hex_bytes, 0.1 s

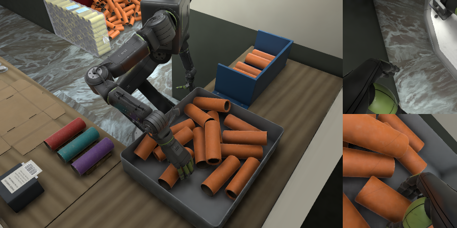R 19 845 563, -9 99 8, 83 12 -55, 61, tips 15 9 125, 21 86 126, 4 84 125, -12 86 122, -28 87 109. L 76 1330 1545, -63 72 30, -74 -67 7, 96, tips 15 12 123, 21 -106 124, 4 -106 125, -13 -107 122, -28 -104 102. Base. Camera 1685, -1 71 70, 100 1 0

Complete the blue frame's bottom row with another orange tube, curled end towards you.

7FD80381680080080084B80080C8018007E38008008218018008008008018257FC800800800800800800000800800800800800800800800800800800800800800800800800800
